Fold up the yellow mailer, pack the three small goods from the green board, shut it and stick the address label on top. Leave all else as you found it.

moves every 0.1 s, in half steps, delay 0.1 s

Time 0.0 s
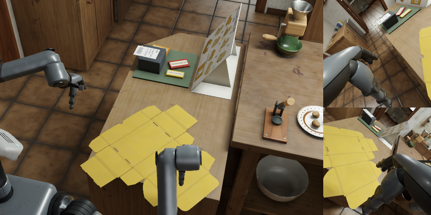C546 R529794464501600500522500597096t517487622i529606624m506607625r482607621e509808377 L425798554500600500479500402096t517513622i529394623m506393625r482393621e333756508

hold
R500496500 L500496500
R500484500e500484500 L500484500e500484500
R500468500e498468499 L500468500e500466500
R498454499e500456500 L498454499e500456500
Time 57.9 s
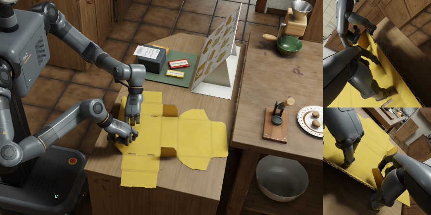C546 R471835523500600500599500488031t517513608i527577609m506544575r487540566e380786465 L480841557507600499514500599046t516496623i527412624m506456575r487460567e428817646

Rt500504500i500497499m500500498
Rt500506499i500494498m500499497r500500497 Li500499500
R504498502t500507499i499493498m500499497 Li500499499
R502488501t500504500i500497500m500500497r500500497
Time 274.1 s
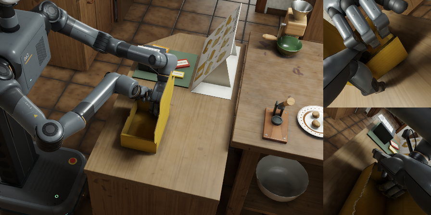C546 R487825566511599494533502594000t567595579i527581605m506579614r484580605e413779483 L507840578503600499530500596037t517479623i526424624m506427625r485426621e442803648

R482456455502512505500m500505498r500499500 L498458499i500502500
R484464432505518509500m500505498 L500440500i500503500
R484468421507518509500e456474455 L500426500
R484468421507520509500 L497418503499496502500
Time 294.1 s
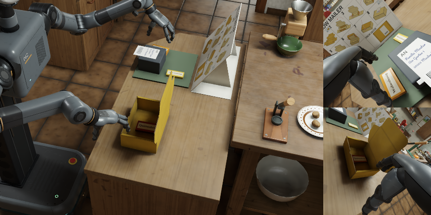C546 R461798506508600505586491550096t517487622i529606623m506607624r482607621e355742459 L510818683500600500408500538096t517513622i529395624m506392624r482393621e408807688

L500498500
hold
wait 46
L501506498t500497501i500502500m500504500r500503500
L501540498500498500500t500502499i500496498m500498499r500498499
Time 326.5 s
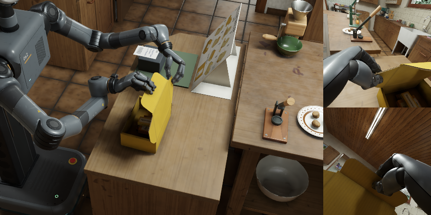C546 R500786550591534475532406492000t517541622i524555625m506557623r487555622e414776483 L522801583482567428404503527000t516463623i524449623m506448625r487449621e433809658

R500532500490500467500 L499498502500500500500r500501499
R500524500491500475500
R502514501497500488500
R503508499
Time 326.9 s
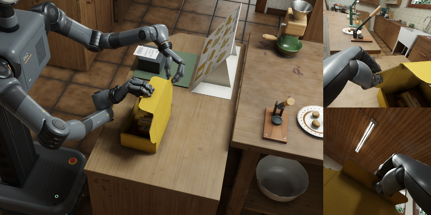C546 R499791550596509474509400498000t517540622i524554625m506556622r487554621e416780487 L522801583482567428404503527000t516463623i524449623m506448625r487449620e432810658

hold
hold
Lr500500501
hold
L499498502
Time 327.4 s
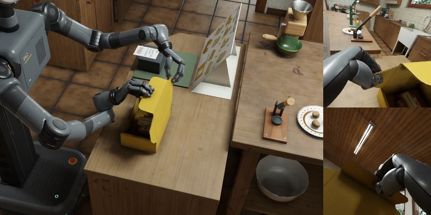C546 R499791550596508474508400498000t517540622i524554624m506556622r487554621e416781488 L522801583482567428404503527000t516463623i524449623m506448625r487449620e432809659

Lr500502499
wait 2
R505498498504502515500t501507498i499494498r500497499
R505490498508502527500t500501500i500499500m500499500r500499500
R501482498509500534500t500499500i500501500m500501500r500501500e492478479
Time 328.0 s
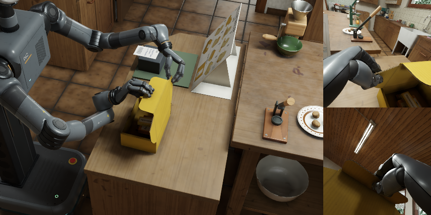C546 R499791550596512474512401497000t517540622i524554625m506556622r487554621e416780487 L522801583482567428404503527000t517463623i524449623m506448625r487449620e432810659

R496474500510500537500t500499500i500501500m500502500r500502500e492474479
R481462503510502537500t500498500i500502500m500503500r500502499e492474479
R470454504511500535500t500497500i500502499m500503500r500502499e491474481
R470454500511496535500t500490500i501512499m500510501r499508499
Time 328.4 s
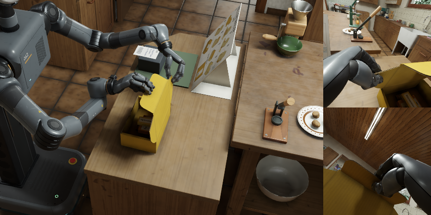C546 R497786550589538475537408490003t517538623i524557625m506558622r487557622e414775483 L522801584482567428404503527000t517463623i524449623m506448625r487449620e432809659

R475460492512494533500t500487501i502517499m500513502r499515500
R483468480513490530500t500489501i501513500m500510502r499511500 L498498499t503483494i499507497m500508496r500500501
R490472472516488529500i500504500m500504501r499507500
R495476465516486529500t500497500r500502500e452460455
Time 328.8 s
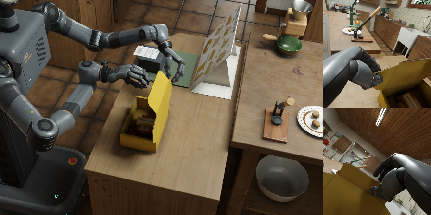C546 R492778549578561485559421484029t517526623i526572624m506570624r485570621e409770476 L522801584482567428404503527000t517463623i524448623m506448624r487450620e432809659

R499478462517484527500e444456454 Lr500501500
R501480461518484525500e443460460
R502484460519482526500e440460463
R503486458519482526500
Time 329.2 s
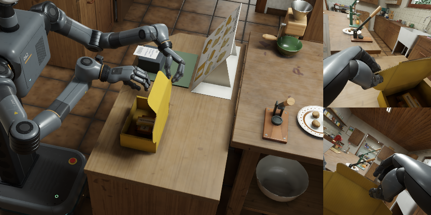C546 R491774542564577502576437483032t516523623i526571624m506571624r485571621e398761467 L522801584482567428404503527000t517463623i524448623m506449624r487450621e432809659

R502488455519484526500
R503492451522486525500
R507496449525488524500
R509504443527490523500
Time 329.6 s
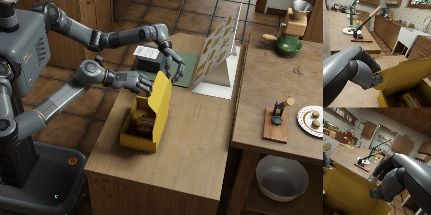C546 R491772533547586521588455485032t516523623i526571624m506571624r485571621e385753461 L522801584482567428404503527000t517463623i524448623m506449624r487450621e432809659

R509512439529492519500
R511520435532498518500
R511526433532502516500
R512530431533502514500
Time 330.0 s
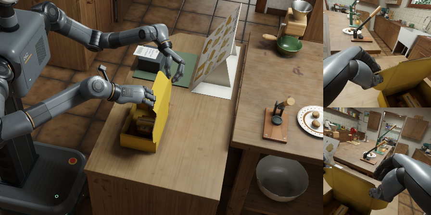C546 R492773523534585540594470483032t516523623i526571624m506571624r485571621e376748459 L522801584482567428404503527000t517463623i524448623m506449624r487450621e432809659

R513534429533502514500
R514538432533502514500
R516544437530502515500
R521564457525502513500e519518502
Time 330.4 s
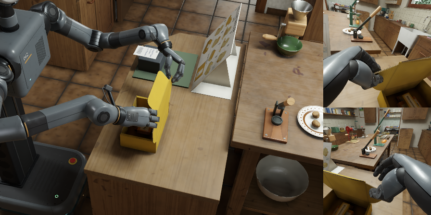C546 R495781507526574562596487475032t516523623i526571624m506571624r485571621e373748459 L522801584482567428404503527000t517463623i524448623m506449624r487450621e432809659

R523576477517502507500
R517552492 L500500500
hold
R497500501500500500500
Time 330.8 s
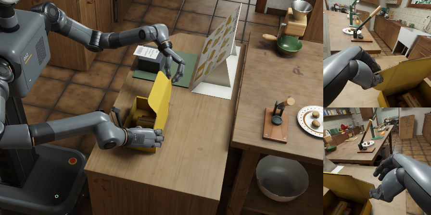C546 R500794500522567571596497473032t516523623i526571624m506571624r485571621e377753459 L522801583482567428404503527000t517463623i524448623m506449624r487450621e432809659

hold
hold
R506516516t500503500i500499500m500497500r500497500 Lt501484494m500507496r500501500
R510530533t500505500i500496500m500495500r500495500 Lt501486496m500506497
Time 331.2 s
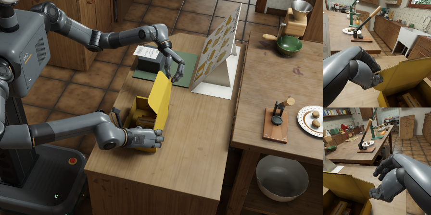C546 R499794500522567571596497473032t516523623i526571624m506571624r485571621e377753459 L522801584482567428404503527000t517463623i524448623m506449624r487450621e432809659

R511536540m500495500 Lt501487496i500506497
R512534538t500504500i500496500m500495500r500495500 Lt501488496
R507522525t500503500i500496500m500495500r500495500 Lt501489496i500505498m500505497
Rt500503500m500495500r500495500
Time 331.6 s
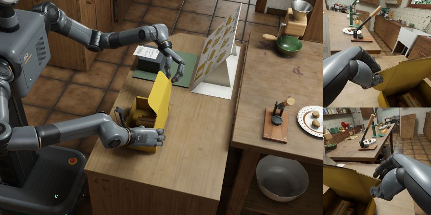C546 R501800507522567571596497473023t517527623i525568624m506566625r486567621e382756460 L522801584482567428404503527000t517463624i524448623m506449624r487450621e432809659

Rt500504500i500496500m500495500r500495500
Rt500504500i500496500m500495500r500495500 Lt501490497
Rt500504500i500496500m500495500r500495500
Rt500504500i500496500m500495500r500495500
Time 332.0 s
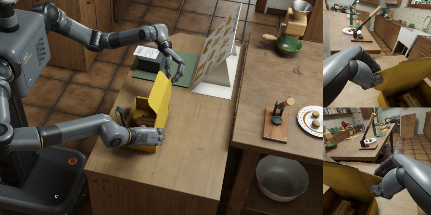C546 R502802509522567571596497473012t517532623i525563624m506559625r486560621e382757460 L522801584482567428404503527000t517463624i524448623m506449624r487450621e432809659

Rt500504500i500496500m500495500r500495500 Li500504498
R498500499500502500500t500504500i500496500m500497500r500495500 L498500499500498500500
R494502499498512499500t500504500i500496500m500500499 L491500501500488500500
R487502505500522500500t500499500i500496500 L485500500498478499500
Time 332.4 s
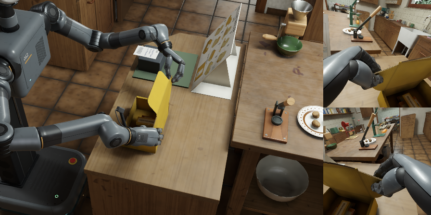C546 R502802509522567571596497473003t517537624i524558624m506554625r487554621e382757460 L522801583482567428404503527000t517463624i524448623m506449624r487450621e432810659

R481502514503528499500i500496500m500501500r500499499 L478500499498472499500
R480502517502534496500t500502499i500498500 L474502495498468499500
R479502519502538496500t501507498i500499499m500499499r500498499 L473502493498464499500
R481500520503538497500t501511497i500498498m500497498r500498499 L471504492498462499500
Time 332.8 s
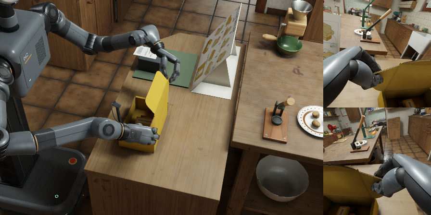C546 R499802511536567565589496455002t516536624i524554625m506555625r487553621e377763459 L518801583498567425400504507000t517463624i524448623m506448624r487450622e425816659

R481500524504538495500t502512497i500497498 L470504489497464501500
R482500527504538495500i500496498 L471506486497464501500
R485500530503536497500t502509497i500495498m500497499 L475506483496464500500
R488500532503536497500i499493498 L476508481496464500500
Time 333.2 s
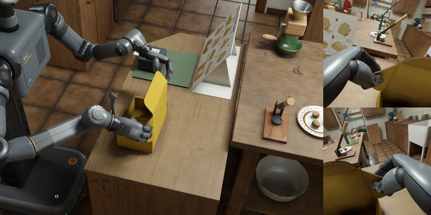C546 R495803514554565553572495431000t516540623i524555624m506555624r487554621e374775460 L513801583519566427402505479000t517463623i524448623m506449624r487450621e417823654

R492502534503536497500 L478510480497464501500e476518459
R495504533503536497500t502507498 L482510477497464501500t501491498i500505499m500503499r500502499e485512463
R497502533503534497500 L484510476497464501500e497504472
R499502532503532499500i499494498 L486510477497466501500e505500478
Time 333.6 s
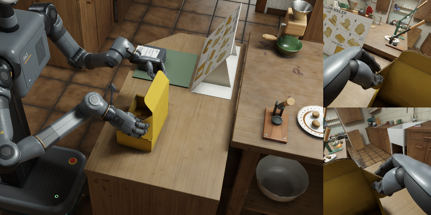C546 R493803518568564536550495414000t516540623i524556625m506555624r487552620e381785465 L509801580539563433412505452000t518463624i524446624m506450623r487451621e411827646

R502504531503530499500 L491512476499470502500e508498475
R503504529501528498500 L492512477499472502500t499492497e516494478
R499506528502522496500 L489514480498478499500e512494492
R490514524499510491500 L484522491497490492500e490504513
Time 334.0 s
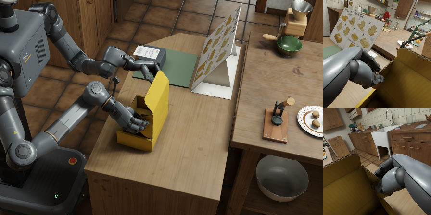C546 R492803522576562519528496404000t518540623i525559625m506554624r487552620e391793473 L507802577556562444427504432000t518463624i524445624m506449624r487453620e413826641

R479522519497502486500 L477530499497500488500e463514525
R471532516494498482500e467536505 L471538503496502485500e442520528
R473538517494496482500e458550512 L473542502494502482500
R477544514496498483500e456550516 L476546501496502483500
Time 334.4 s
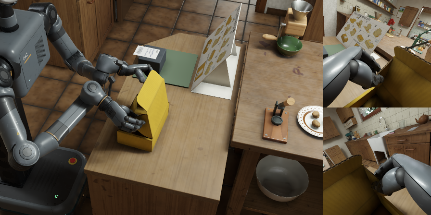C546 R488806524584553513521491403000t518540623i525559626m506555624r487552620e389798475 L502805577565554446432509427000t518463624i524444625m506449624r487453620e406829645

R481546514496498485500t499506498i499490497m500497499e457546519 L480546500496504485500
R486546512495496487500e459542519 L486544498496504485500
R490544509497498488500e462536518 L488542497497502488500t498491497m500502499
R493540506498498490500e470528515 L491536496498502490500
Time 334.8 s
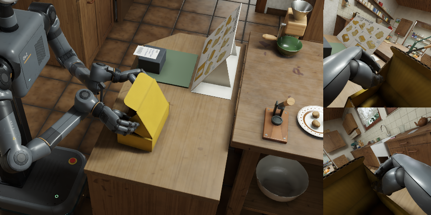C546 R483812526590542512520484403001t518540623i525560626m506556625r487552620e380808479 L496812579571542444433516427001t518463624i524443625m506449624r487453620e396830653

R498534504499498493500e478518510 L495530496499504493500
Re488508503 L501520494
R504514502t498507498i499489496 L503512493502502501500
Lt501492498
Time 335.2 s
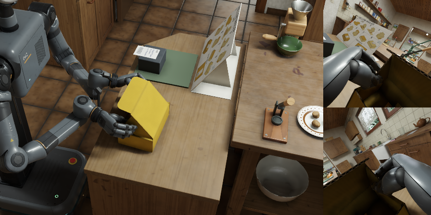C546 R481816527593536510518481403002t518539623i525560626m506556625r487552620e376812482 L494816579574536443434519427001t516463623i524443625m506448625r487453620e393830656

hold
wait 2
Rt499505498i499493498m500498499
Rt500501500i500499500m500499500
Rt500499500i500501500m500501500r500501500
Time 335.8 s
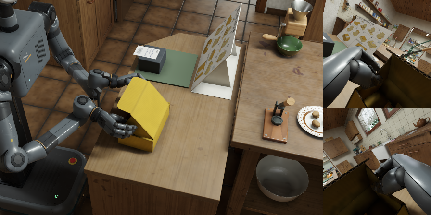C546 R481817527593536510518481403003t517539623i525561626m506556625r487552620e376812482 L494816579574536443435519427001t516463624i524443625m506448625r487453620e393830656

Rt500498500i500501500m500502500r500502500
Rt500498500i500501500m500502500r500503500
Rt500497500i500501500m500502500r500503500
Rt500493500i500505499m500508500r499509500
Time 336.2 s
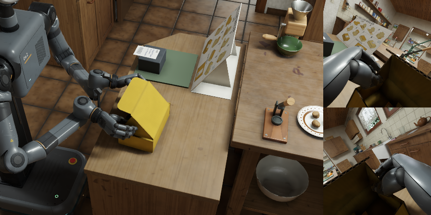C546 R481817527593536511519481404008t517537623i525565626m506558625r487554620e375812482 L495817579574536443434519427001t516463624i524443625m506448625r487453620e393830656

Rt500487500i501509498m500511499r499512500
Rt499483500i501515497m500516499r499515501
Rt499482500i502519497m500517500r499516501 Li499511496
Rt500484500i501515499m500515500r498519501
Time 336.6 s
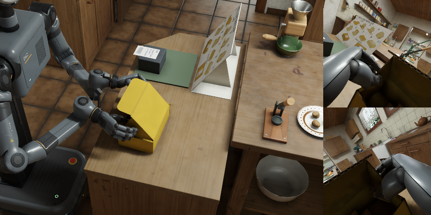C546 R481818527592537511519482404037t517522624i526577624m506573624r485569621e375812482 L495817579574536443434519427000t516463624i524444625m506448625r487453620e393830656

Ri500505501
hold
Rt500498500i500497501 Li499509496
hold
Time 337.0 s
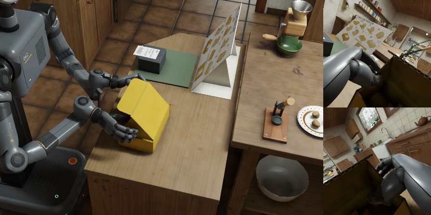C546 R481818527592537512519482404060t517509624i527586624m506585624r484585621e375812482 L495817579574536443434519427000t516463624i524444625m506448624r487453620e393830656

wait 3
R498500499
R492496499e487506501
R478494499e472514505
R458494502e459514504 L501504498
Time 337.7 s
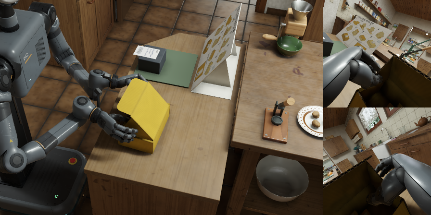C546 R480817527592537512519481404060t517508624i527585624m506585624r484585621e374812482 L495817579573536443434519427000t516463624i524444624m506448624r487453620e393830656

R444492500
R438488487 Lt501492498i499510497m500501500
R443488467
R454490445e424476474
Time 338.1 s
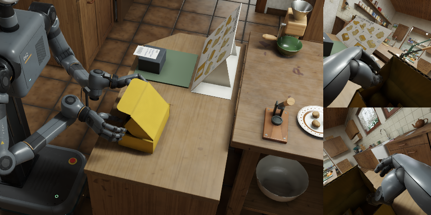C546 R468815526592537512520481404060t517508624i527585624m506585624r484585621e364813480 L495817579573536443434519427000t517463624i524444625m506448625r487453620e393830656

R470488433e415482485
R488486427e426486494
R502484434500498504500e444488500
R514484458497490516500e468492499
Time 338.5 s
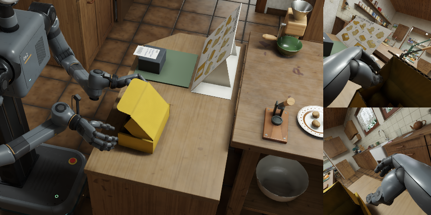C546 R463812513592537512520482404060t517508624i527585624m506585624r484585621e348809476 L495817579573536443434519427001t517463624i524444625m506448625r487453620e393830656

R518484477495482526500e494478484
R519482486496478529500e511460465
R521482487496478529500e521448457
R520482489494478530500
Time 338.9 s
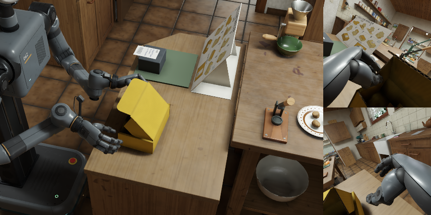C546 R466809507581554524537485408060t517508624i527585624m506585624r484585621e345803472 L495817579573536443434519427000t517463624i524444625m506448625r487453620e393830656

R520482489494478530500
R518482493496478531500
R517480496496476531500e532430466
R517478501494476530500e537430470
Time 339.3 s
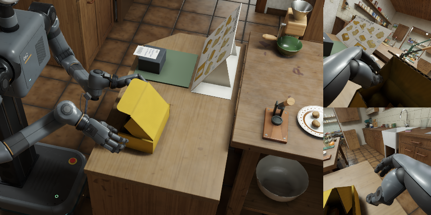C546 R470805506562571534555492417060t517508624i527585624m506585624r484585621e351791464 L495817579574536443434519427000t517463624i524444625m506448625r487453620e393830656

R515476506492476529500e540438478
R512474512493476527500e541448485
R509474519493474527500
R506472531491474527500
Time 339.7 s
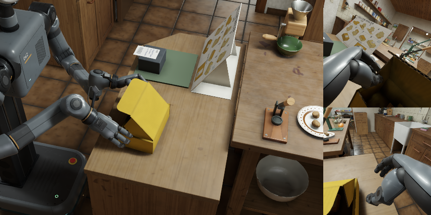C546 R472801507542583538568499427060t517508624i527585624m506585624r484585621e359777459 L495817579574537443434519427000t517463624i524444625m506448625r487453620e393830656

R508470538489474526500
R508470543489474526500
R511472546491474527500
R516476548491474527500
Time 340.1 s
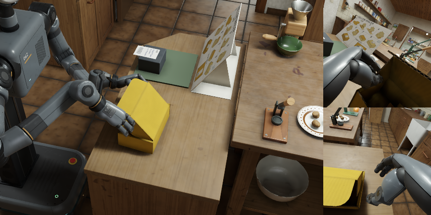C546 R473794516514592537582510443060t517508624i527585624m506585624r484585621e373772459 L495817579574537443434519427000t517463624i524444625m506448625r487453620e393830656

R523478549488476528500e593480527
R528482547488476528500e594472534
R530484548487478529500
R533488549487478529500
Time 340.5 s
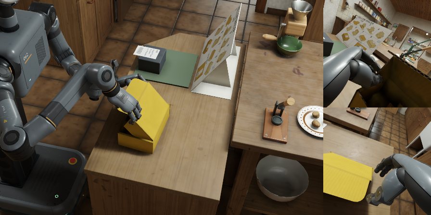C546 R477790526488595530587524457060t517508624i527585624m506585624r484585621e393768465 L495817579574537443434519427000t517463624i524444625m506448625r487453620e393830656

R537490555488480528500
R541498568488480528500
R542508579489482521500e582462579
R540524589492488509500e561468570
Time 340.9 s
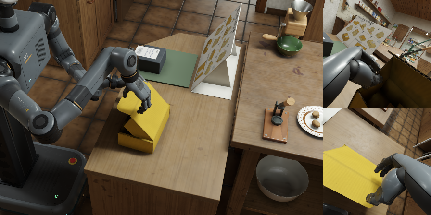C546 R484789539464591518586540468060t517508624i527585624m506585624r484585621e413763479 L495817579574537443434519427000t517463624i524444625m506448625r487453620e393830656

R534534593494496498500e551488568
R531542594497500492500
R527540579499500493500
R512532542
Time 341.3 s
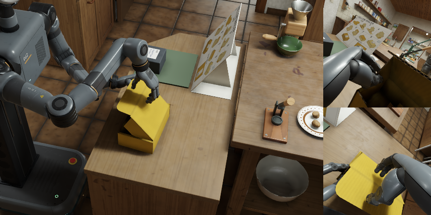C546 R492796559462592512587540470060t517508624i527585624m506585624r484585621e425760495 L495817579574537443434519427000t517463624i524444625m506448625r487453620e393830656

R500520511
R496510498
hold
hold
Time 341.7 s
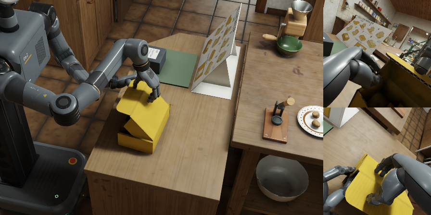C546 R492800562463592513587539470060t517508624i527585624m506585624r484585621e427762499 L495817578573537443434519427000t517463624i524445625m506448625r487453620e393830656

hold
Lt501494498i500505498
Lt500499500i500501500m500501500
Lt500501500i500499500m500499500r500499500
Lt500502500i500499500m500498500r500498500
Lt500502500i500498500m500497500r500497500
Lt500503500i500498500m500497500r500497500
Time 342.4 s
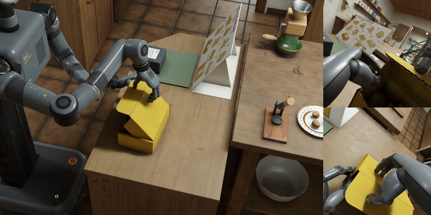C546 R492800562464592513587539470060t517508624i527585624m506585624r484585621e427762498 L495817578573537443434519427004t517465624i524443625m506447625r487451620e393830656

Lt500506500i501493500m500490500r499489500
Lt500511500i501488500m500486500r499483501
Rt499501500 Lt500514499i501485499m500486499r498481501
Lt500516500i502484500m500484500r498481501
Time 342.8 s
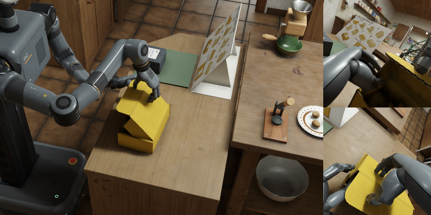C546 R492800562464592513587539470060t517508624i527585624m506585624r484585621e427762498 L495817578573537443434519428023t517474624i525433625m506435625r486437621e393830656

Lt500517500i502484500m500483500r498481500
Lt500518500i502483500m500481500r499485501
Rt500502500 Lt500516500i501485500m500482500r498483500
Lt500509500
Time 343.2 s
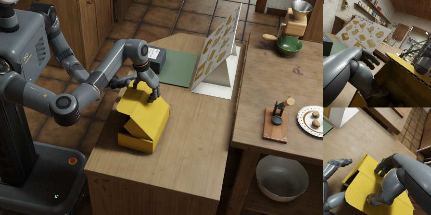C546 R492800562464592513587539470060t517508624i527585624m506585624r484585621e427762498 L495817578573537443434519428060t517492624i527415625m506416625r484417622e393830656

hold
Lm500499500
R502502496
R504504491502502505500
R502508490 L497498501
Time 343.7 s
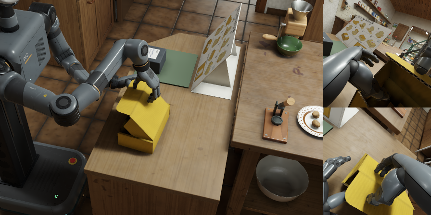C546 R492800562464592513587539470060t517508624i527585624m506585624r484585621e427762498 L495817578573537443434519428079t517501624i528406625m506405625r483406621e393830656

R492514499499500497500 L493496506
R484516502497500492500 L482494512
R488510503499500493500 L463492519
R495506502499500497500 L451490529
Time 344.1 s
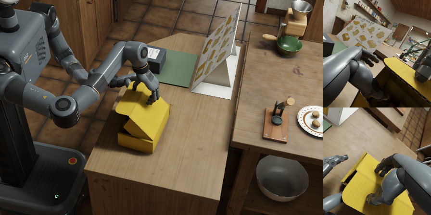C546 R491802561464592513587538469060t517508624i527585624m506585624r484585621e426763497 L493816580573537443434519428079t517501624i528406625m506405625r483406621e391830657

L453488543
L471488557e462480553
L495486567e475474559
L518486569e489476552
